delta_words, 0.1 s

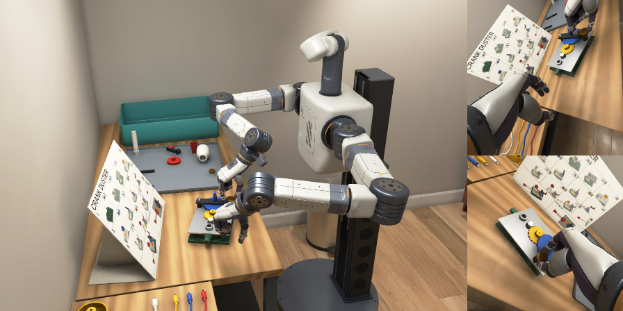R -31 842 1334, 0 100 -1, -97 0 -25, 10, tips 15 29 125, 15 64 125, 7 45 62, -10 43 56, -22 42 51. L -20 793 1058, 0 100 0, 78 0 -63, 40, tips 15 -20 124, 23 -75 125, 6 -75 125, -10 -41 65, -22 -39 59. Base. Camera 926, -1 45 89, 100 2 0

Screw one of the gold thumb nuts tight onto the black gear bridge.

R right 0 cw 28 close 10t501513496i502488496r500500500l500500500 L right 0 open 1t500500500i500500500m500500500r500500500l500500499 B500500500
